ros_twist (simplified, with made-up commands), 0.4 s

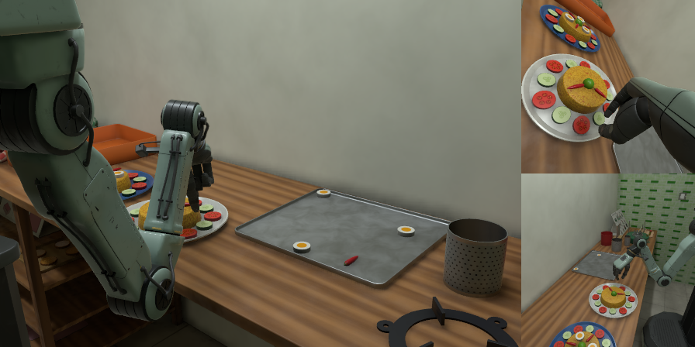R 549 118 92, 5 -7 -100, 84 55 0, 8, tips 19 37 149, 21 75 150, 8 53 89, -13 48 79. Base. Camera -354 -586 547, 82 47 -33, 49 -87 -4

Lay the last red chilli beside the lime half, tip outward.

twist: {linear: {x: 0.008, y: -0.125, z: -0.007}, angular: {x: 0.14, y: 0.06, z: -0.71}}
gripper: {position: 0.007}
thumb: {thumb_x: 0.000, thumb_y: 0.000, thumb_z: 0.000}
index: {index_x: 0.000, index_y: 0.000, index_z: 0.000}
middle: {middle_x: 0.000, middle_y: 0.000, middle_z: 0.000}
ring: {ring_x: 0.000, ring_y: 0.000, ring_z: 0.000}
cmd_vel: {linear: {x: 0.000, y: 0.000}, angular: {z: 0.000}}
